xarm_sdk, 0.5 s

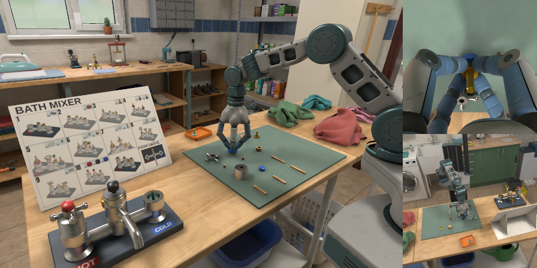R 617 146 58, 0 -1 -100, -86 51 0, 17, tips 0 -18 156, 18 0 156, 0 19 157, -18 0 157. Base. Camera -105 592 478, 84 -36 -41, -39 -92 2
arm.set_servo_cartesian([617.0, 145.9, 58.2, 180.0, -0.5, -121.0])
arm.set_gripper_position(91)
arm.move_thumb(0.0, -17.5, 155.7)
arm.move_index(18.3, 0.0, 156.4)
arm.move_middle(0.0, 18.7, 156.5)
arm.move_ring(-17.8, 0.0, 157.0)
base.move(0.0, 0.0, 0.0)

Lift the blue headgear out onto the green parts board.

arm.set_servo_cartesian([617.0, 145.8, 52.2, 180.1, -0.4, -121.9])
arm.set_gripper_position(21)
arm.move_thumb(0.0, -18.5, 155.7)
arm.move_index(19.3, 0.0, 156.4)
arm.move_middle(0.0, 18.7, 157.5)
arm.move_ring(-16.8, 0.0, 157.0)
